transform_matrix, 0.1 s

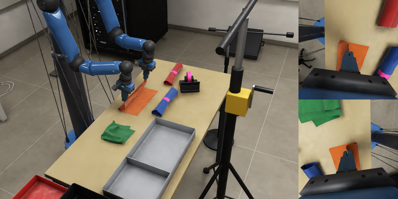R 452 -181 103, -17 0 -99, -99 2 17, 2. L 457 73 103, -17 0 -99, 99 -1 -17, 2. Base. Camera 1289 -1346 1165, -40 69 -60, 89 46 -6
right matrix: -0.016 -0.986 -0.166 0.452 -1.000 0.015 0.003 -0.181 -0.001 0.166 -0.986 0.103; gripper: 0.002
left matrix: 0.014 0.985 -0.170 0.457 1.000 -0.014 0.001 0.073 -0.001 -0.170 -0.986 0.103; gripper: 0.002
base: 0.000 0.000 0.000

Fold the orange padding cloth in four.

right matrix: -0.025 -0.983 -0.183 0.466 -1.000 0.024 0.004 -0.181 0.000 0.183 -0.983 0.091; gripper: 0.000
left matrix: 0.023 0.982 -0.187 0.472 1.000 -0.023 0.002 0.073 -0.002 -0.187 -0.982 0.091; gripper: 0.000
